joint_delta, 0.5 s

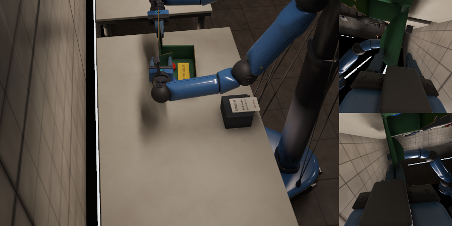R joints 13 32 48 77 -106 78, 576 -118 1079, -8 98 -17, -100 -8 2, 8. L joints 7 24 61 79 -96 84, 570 59 1079, 0 -98 -17, 100 0 0, 60. Torso joints 834. Base. Camera 544 1410 2299, 0 -66 -75, -100 1 0

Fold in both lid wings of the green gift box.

R499499503500500502492 L494527457496483489460 B500500500
